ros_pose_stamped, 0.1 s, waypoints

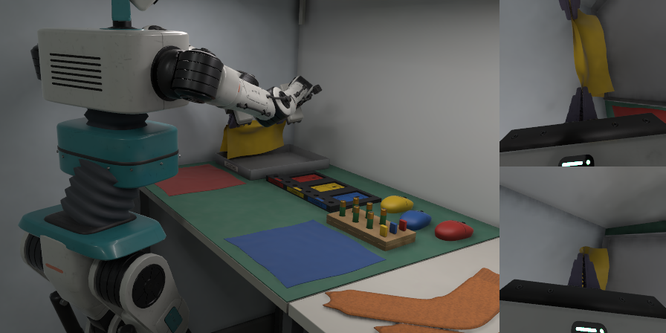R 783 -4 141, 57 62 -54, -23 -51 -83, 3. L 609 77 142, 56 59 -58, -25 -55 -80, 3. Base. Camera -762 -920 474, 80 54 -27, 56 -83 2
right_pose: {position: {x: 0.7833, y: -0.0045, z: 0.1415}, orientation: {x: -0.841, y: 0.248, z: -0.214, w: 0.430}}
right_gripper: {position: 0.0031}
left_pose: {position: {x: 0.6095, y: 0.0767, z: 0.1418}, orientation: {x: -0.854, y: 0.249, z: -0.210, w: 0.406}}
left_gripper: {position: 0.0028}
base: {forward: 0.0000, left: 0.0000, turn_left: 0.000}

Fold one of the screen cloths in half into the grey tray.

right_pose: {position: {x: 0.7831, y: -0.0048, z: 0.1422}, orientation: {x: -0.842, y: 0.250, z: -0.211, w: 0.429}}
right_gripper: {position: 0.0055}
left_pose: {position: {x: 0.6093, y: 0.0759, z: 0.1421}, orientation: {x: -0.855, y: 0.250, z: -0.208, w: 0.404}}
left_gripper: {position: 0.0045}
